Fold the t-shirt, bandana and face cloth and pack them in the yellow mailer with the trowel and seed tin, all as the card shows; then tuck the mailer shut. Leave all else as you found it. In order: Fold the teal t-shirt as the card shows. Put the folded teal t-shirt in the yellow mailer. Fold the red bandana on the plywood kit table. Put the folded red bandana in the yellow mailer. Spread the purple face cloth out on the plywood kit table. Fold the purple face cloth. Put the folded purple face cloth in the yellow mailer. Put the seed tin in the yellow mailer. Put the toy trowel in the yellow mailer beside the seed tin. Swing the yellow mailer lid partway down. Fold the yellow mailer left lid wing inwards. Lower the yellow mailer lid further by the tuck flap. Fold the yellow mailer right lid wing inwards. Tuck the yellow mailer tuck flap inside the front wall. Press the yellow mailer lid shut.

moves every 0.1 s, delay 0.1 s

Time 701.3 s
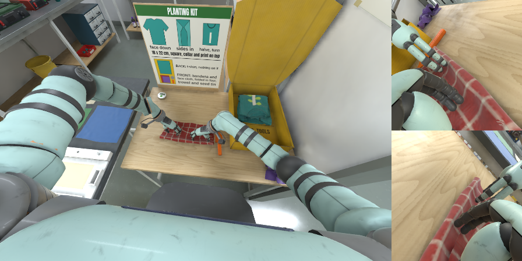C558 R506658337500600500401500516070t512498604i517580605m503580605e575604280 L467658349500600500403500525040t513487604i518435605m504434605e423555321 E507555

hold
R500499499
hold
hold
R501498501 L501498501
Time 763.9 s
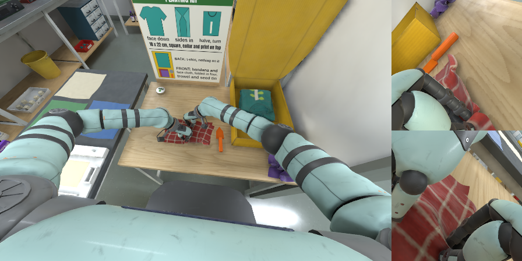C559 R491653354501600500405501533001t513529605i517542605m504542605e560587297 L487653332501600500400501498000t512474604i518462604m503461605e405578305 E507555

R501488500 L500488499
R501484499 L500485499
R501481498 L501482498
R501480498 L501480498
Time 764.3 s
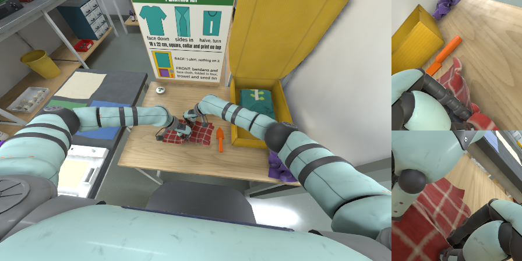C559 R491649353501600500405501533001t513529605i517543605m504542605e563585297 L487649332500600500400500498000t512475604i518462604m503461606e403575305 E507555

R501478499 L501478498
R501477499 L501477499
R501476499 L501476499
R501474499 L501475499
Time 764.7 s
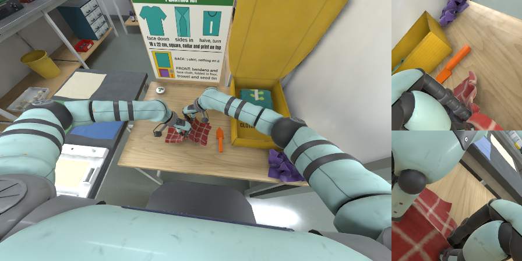C559 R491641353501600500405501533001t513529605i517543605m504542605e566581299 L487641332501600500400501498000t512475604i518462604m503461606e401570306 E507555

R501474499 L501475498
R500475498 L501475498
R501475499 L502475498
R501476499 L502476499
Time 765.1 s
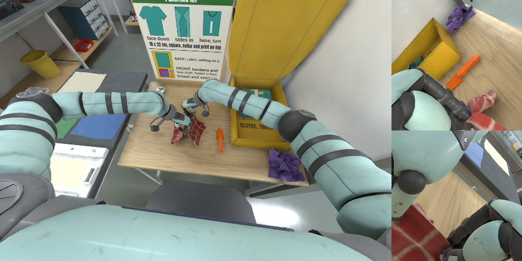C559 R491629353501600500405501533001t513529605i517543605m504542605e570576301 L487629332501600500400501498000t512475604i518462604m503461605e399563307 E507555

R501478499 L502478499
R501480499 L502480499
R500481499 L502482498
R500483499 L502484498
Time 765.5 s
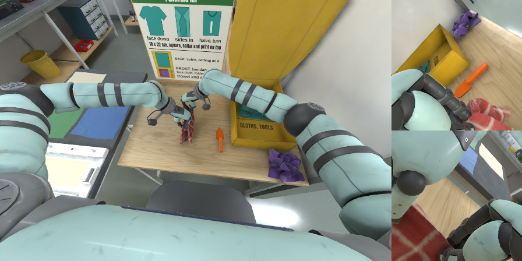C559 R491620353501600500406501533001t513529605i517543605m504542605e572571303 L487620332501600500400501498000t512475604i518462604m503461605e398558308 E507555

R501486499 L501487499
R501489499 L501489499
L501493499500500501500
hold
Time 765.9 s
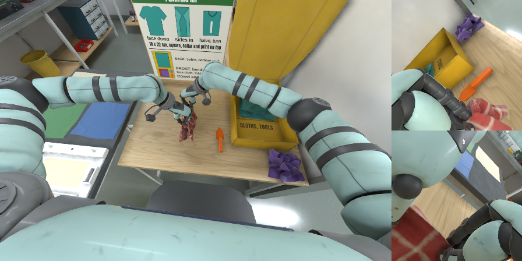C559 R491614353501600500405501533001t513529605i517543605m504542605e572568304 L488614331501600500400501498000t512475604i518462604m503461605e398554308 E507555

hold
hold
R501498498
L501499498
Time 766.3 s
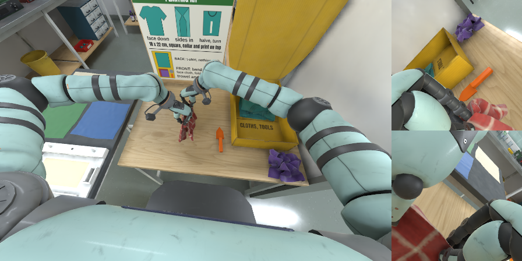C559 R491614353501600500405501533001t513529605i517543605m504542605e572568304 L488614332500600500400500498000t512475604i518462604m503461605e398554308 E507555

hold
hold
hold
hold
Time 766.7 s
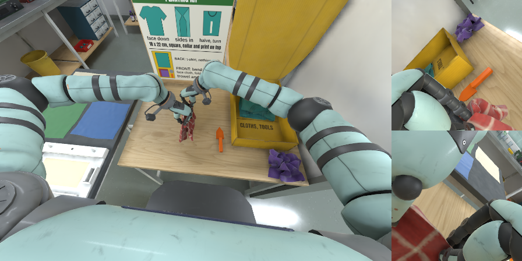C559 R491613353501600500405501533001t513529605i517543605m504542605e572568304 L488614331500600500400500498000t512475604i518462604m503461605e398554308 E507555

B500498494
B501494479
B503490462
B503487450
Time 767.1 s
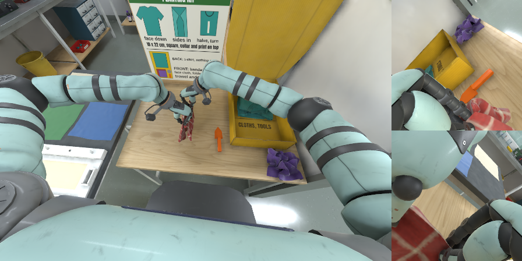C559 R492613353501600500405501533001t513529605i517543605m504542605e574568304 L488614331500600500400500498000t512475604i518462604m503461605e400554309 E507555

R504499500500500501500 B503485446
B503486451
B502490464
B501495483
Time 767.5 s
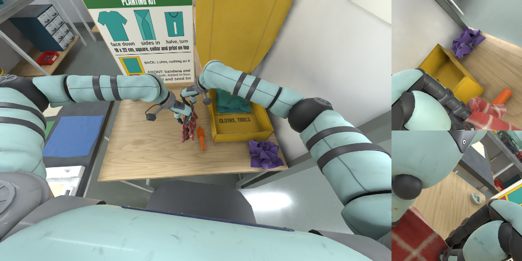C560 R491614353500600500405500533001t513529605i517543605m504542605e572568304 L488614331499600500400499498000t512475604i518462604m503461605e397554308 E507555

hold
hold
hold
hold
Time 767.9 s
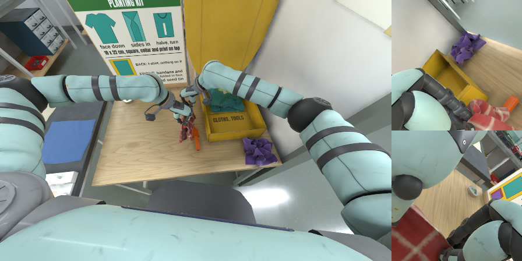C559 R491613353500600500405500533001t513529605i517543605m504542605e573568304 L488614331500600500400500498000t512475604i518462604m503461605e398554309 E507555

hold
hold
hold
hold
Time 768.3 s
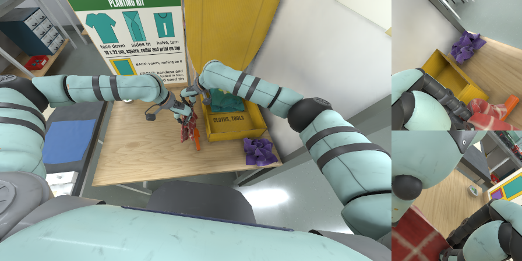C559 R491614353500600500405500533001t513529605i517543605m504542605e572568304 L488614331500600500400500498000t512475604i518462604m503461605e398554308 E507555

hold
hold
Re497508498
Re493520493
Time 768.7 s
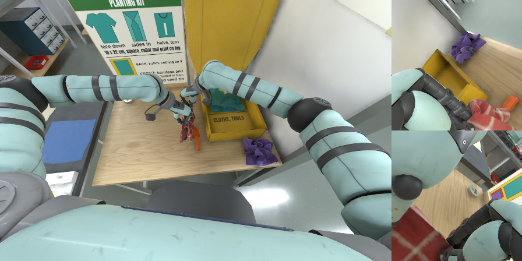C559 R491614353500600500405500533001t513529605i517543605m504542605e573568304 L488614331500600500400500498000t512475604i518462604m503461605e398554308 E507555

Re488528490
R500498498e485529488
Re482528488
Re480525487
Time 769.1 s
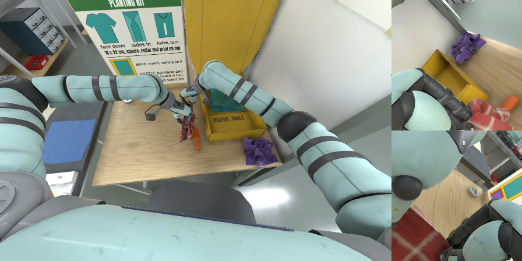C559 R491613353500600500405500533001t513529605i517543605m504542605e568579300 L488614331500600500400500498000t512475604i518462604m503461605e398554308 E507555

R501499499e485516491
R501499499
hold
hold
